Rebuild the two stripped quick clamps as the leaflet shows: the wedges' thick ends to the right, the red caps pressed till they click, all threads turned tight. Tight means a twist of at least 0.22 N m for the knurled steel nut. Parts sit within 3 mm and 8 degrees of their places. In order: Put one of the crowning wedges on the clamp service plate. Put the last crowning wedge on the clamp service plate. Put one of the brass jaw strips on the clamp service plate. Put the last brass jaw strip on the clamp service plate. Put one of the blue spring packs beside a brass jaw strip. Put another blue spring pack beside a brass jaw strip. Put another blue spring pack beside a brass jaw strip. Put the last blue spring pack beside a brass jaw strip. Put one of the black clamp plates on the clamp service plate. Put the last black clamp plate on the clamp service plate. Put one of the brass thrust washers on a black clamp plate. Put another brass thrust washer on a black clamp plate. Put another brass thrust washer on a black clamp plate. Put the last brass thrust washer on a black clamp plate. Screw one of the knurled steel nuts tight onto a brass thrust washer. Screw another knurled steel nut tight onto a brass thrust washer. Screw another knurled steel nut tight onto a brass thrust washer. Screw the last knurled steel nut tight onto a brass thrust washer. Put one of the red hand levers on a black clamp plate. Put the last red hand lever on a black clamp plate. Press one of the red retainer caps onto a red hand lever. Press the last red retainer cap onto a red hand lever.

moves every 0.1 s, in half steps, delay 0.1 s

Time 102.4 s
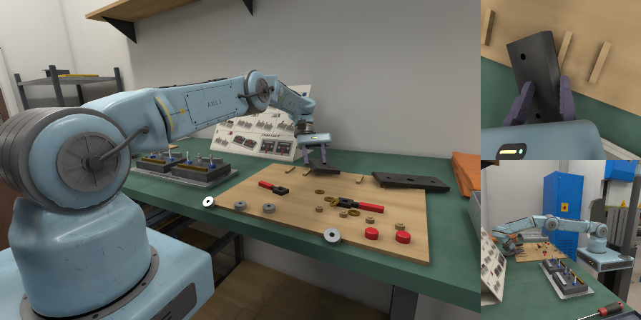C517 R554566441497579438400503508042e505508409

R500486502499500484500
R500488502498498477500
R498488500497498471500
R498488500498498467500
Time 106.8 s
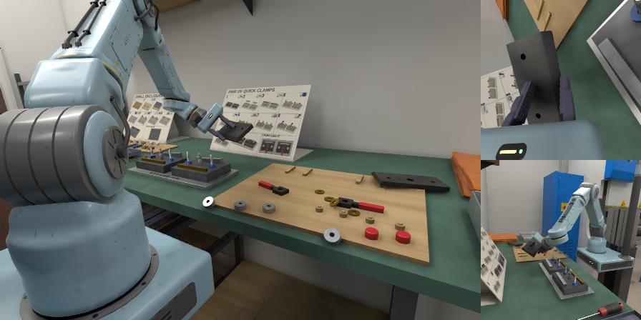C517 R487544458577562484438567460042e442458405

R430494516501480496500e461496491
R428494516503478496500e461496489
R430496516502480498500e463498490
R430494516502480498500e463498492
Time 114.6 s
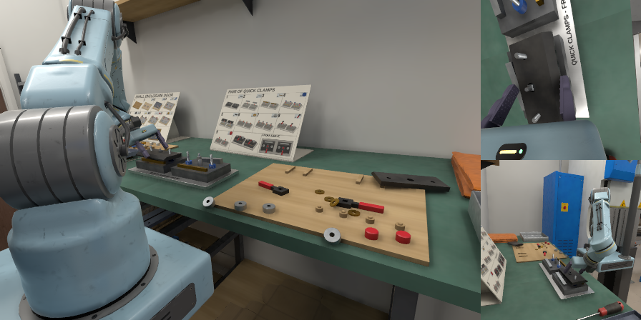C517 R424556456553582480444516419071e425465407

R508508510
R507506509
hold
hold
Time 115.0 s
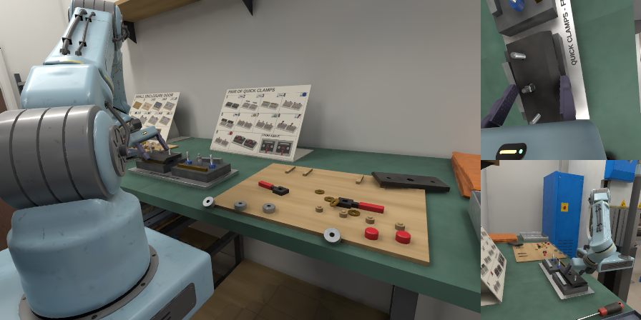C517 R424557456553583480444516419071e425466408

R502500500
R497494493
R497470491
R499448494502500500476
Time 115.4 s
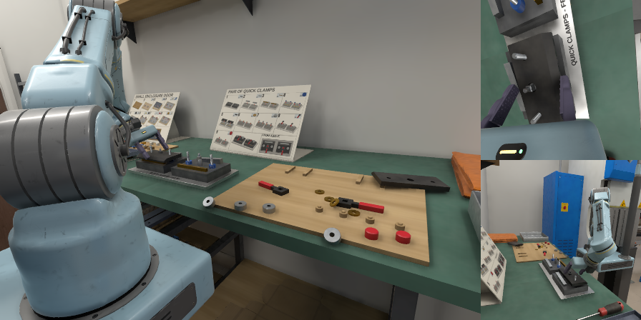C517 R424556455553582481444517419071e425465407

R517442495504506501500
R538448490504514501500
R562468484508524503500
R579488479511532506500
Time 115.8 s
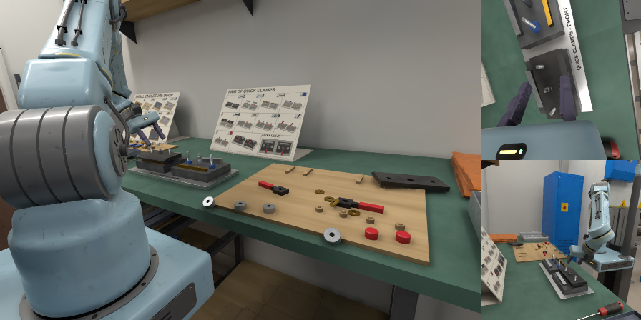C517 R429544453551584480438519424047e428457402

R589500479513536504500
R589500479513536504500
R589500479513534504500
R591500479515536505500
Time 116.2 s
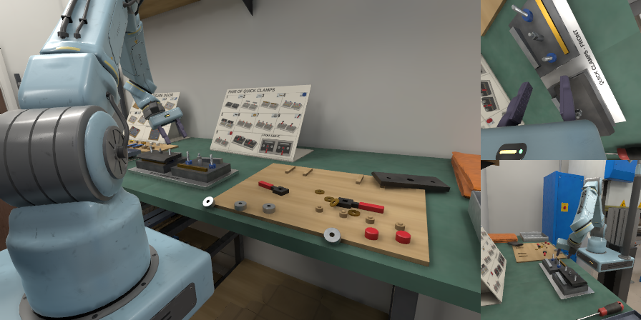C517 R448544449542588476420523445047e440450398

R589502479513536506500
R589502479513536506500
R589500481513536504500
R591500479513536504500
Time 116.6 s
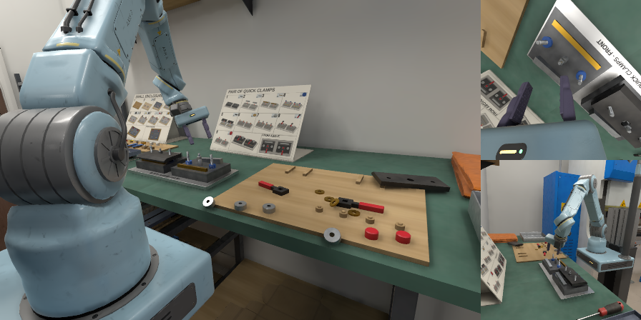C517 R467544444532592476407524471047e452446394

R591500479513534504500
R589500481515534505500
R589500481515536505500
R591500481513536504500
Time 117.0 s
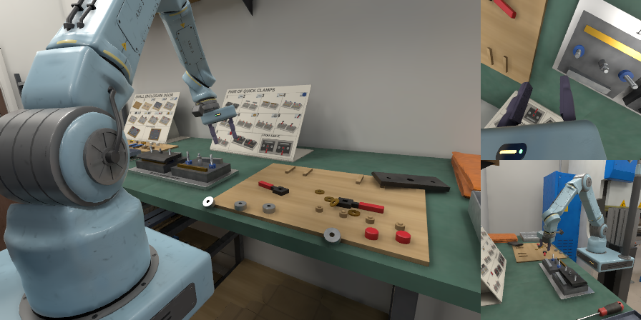C517 R487545439522595479403523499047e462443390

R593500479513536504500
R591500481513534504500
R591500481513534504500
R591500481514534502500
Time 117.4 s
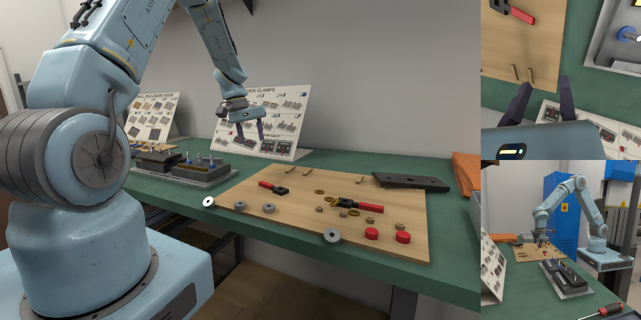C517 R507545435514598483405518527047e473442386

R591500479511534496500
R591500479508536489500
R592500481508536487500
R595500480508536487500
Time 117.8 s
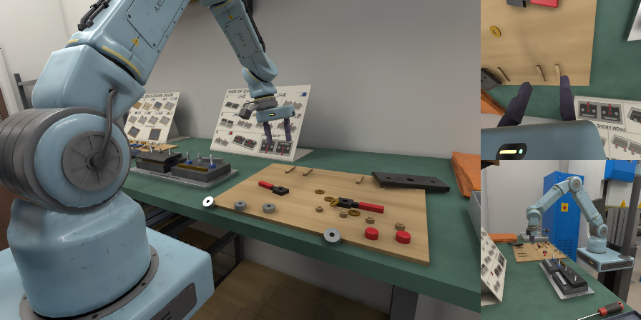C517 R527545430514598488417518553047e482444384

R593498479508536487500
R593498479508534487500
R595500478508534487500
R593500479508536487500
